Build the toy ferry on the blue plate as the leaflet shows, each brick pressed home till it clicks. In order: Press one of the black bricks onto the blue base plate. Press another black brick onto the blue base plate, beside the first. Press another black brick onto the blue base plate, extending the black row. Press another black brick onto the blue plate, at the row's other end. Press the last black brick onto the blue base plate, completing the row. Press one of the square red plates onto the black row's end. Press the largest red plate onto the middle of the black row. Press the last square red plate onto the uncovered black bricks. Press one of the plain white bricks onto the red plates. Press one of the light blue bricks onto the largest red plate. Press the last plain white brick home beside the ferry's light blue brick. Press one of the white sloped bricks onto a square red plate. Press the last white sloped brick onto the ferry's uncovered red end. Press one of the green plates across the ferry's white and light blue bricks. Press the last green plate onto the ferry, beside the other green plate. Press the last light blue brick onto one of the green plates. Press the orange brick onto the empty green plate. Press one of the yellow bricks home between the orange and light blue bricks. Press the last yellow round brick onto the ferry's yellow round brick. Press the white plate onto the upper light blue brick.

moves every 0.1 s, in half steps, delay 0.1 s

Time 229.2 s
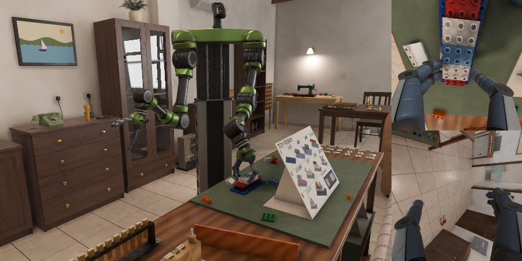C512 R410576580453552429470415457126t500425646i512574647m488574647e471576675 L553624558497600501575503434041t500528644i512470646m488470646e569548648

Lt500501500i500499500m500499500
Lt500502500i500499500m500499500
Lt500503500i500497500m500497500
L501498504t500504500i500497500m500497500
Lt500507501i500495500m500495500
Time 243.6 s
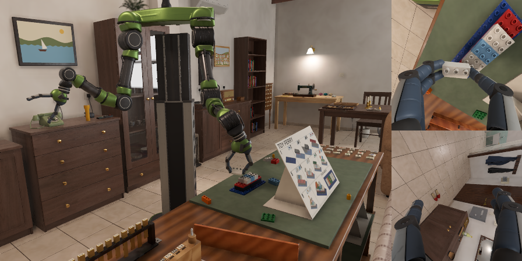C512 R296546614433552447458415469126t500425646i512574647m488574647e384546685 L545614557487599503595513473041t500528644i512470646m488470646e519539643

L514504478490576485500
L514508481492564484500
L513512487492544488500
L510516493494524492500
L506514498
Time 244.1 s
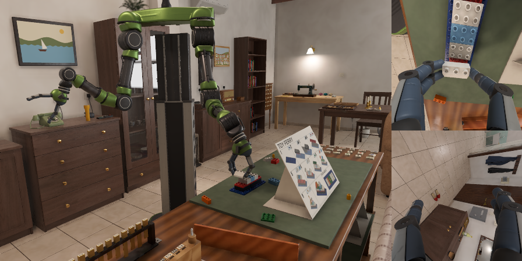C512 R296546614433552447458415469126t500425646i512574647m488574647e384546685 L548616553497600501576503435041t500528644i512470646m488470646e519540646

hold
hold
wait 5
L501498502500502500500
Li500523494m500524493
hold
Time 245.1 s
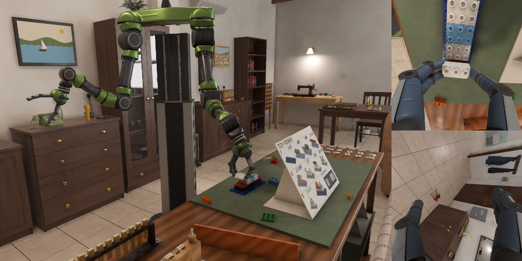C512 R296546614433552447458415469126t500425646i512574647m488574647e384546685 L548617552498600500575502434041t500528644i512470646m488470646e519540646

hold
L498506501
L498516501499502503500
L498524501t500476492i500523493
L501526502
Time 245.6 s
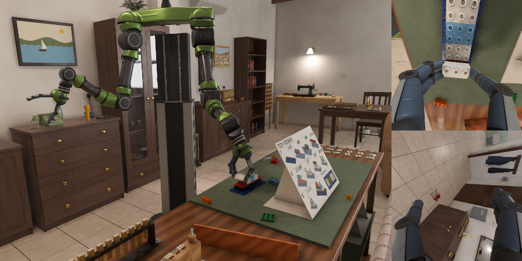C512 R296546614433552447458415469126t500425646i512574647m488574647e384546685 L548620552497600500574502433041t500528644i512470646m488470646e519540645

L501522502
L502516503
L504512502
L506510501
L506506501
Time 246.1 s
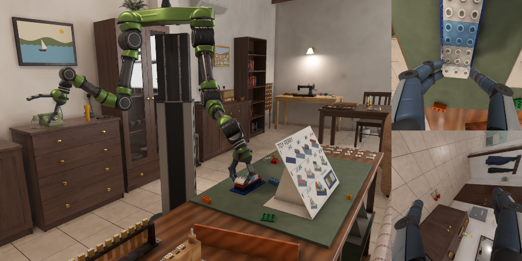C512 R296546614433552447458415469126t500425646i512574647m488574647e384546685 L549624552497600500574503433041t500528644i512470646m488470646e519539644

L502502503
L499502506
L497502507
hold
L499502503
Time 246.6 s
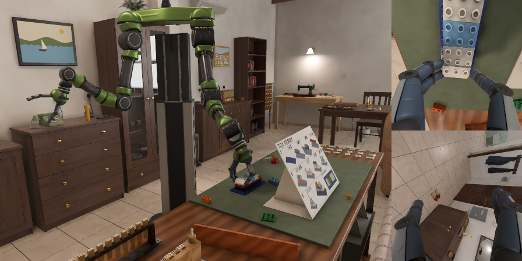C512 R296546614433552447458415469126t500425646i512574647m488574647e384546685 L549624552497600500574502433041t500528644i512470646m488470646e519539644

L501506502
L501512502
L499518503
L499524503
L501530504
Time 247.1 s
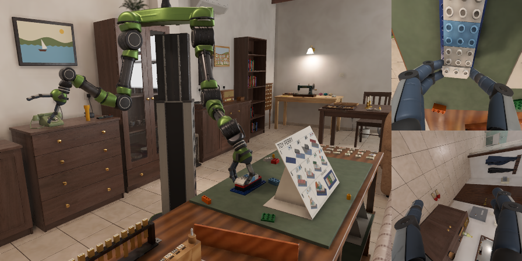C512 R296546614433552447458415469126t500425646i512574647m488574647e384546685 L549624552497600500574502433041t500528644i512470646m488470646e520539643

L501534504t500475491i500521495m500522494
hold
L499534506503498501500
hold
hold
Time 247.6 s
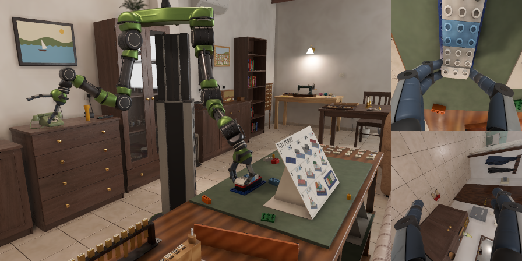C512 R296546615433552447458415469126t500425646i512574647m488574647e384546684 L549625552497600500574502433041t500527643i512469646m488469646e520538642

hold
L499508506
L499490506
L499488503501500502500
hold
L499490503
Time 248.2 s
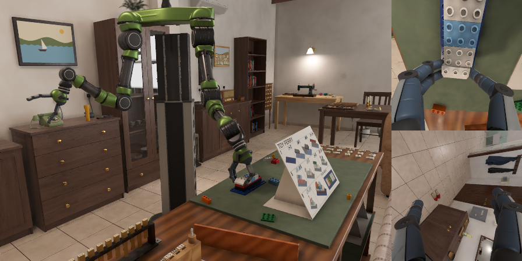C512 R296547613433552447458415469126t500425646i512574647m488574647e384546684 L548624552497600501574503433041t500527643i512469646m488469646e519539644

hold
hold
L501498502
hold
hold
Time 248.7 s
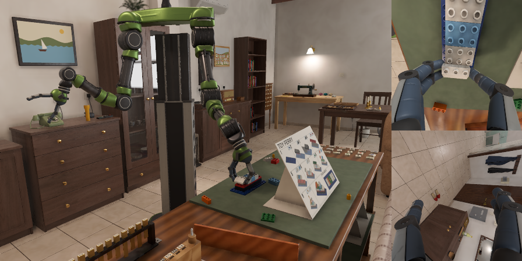C512 R296546614433552447458415469126t500425646i512574647m488574647e384546685 L548623553497600500574503433041t500527643i512469646m488469646e519539644

hold
hold
hold
hold
hold
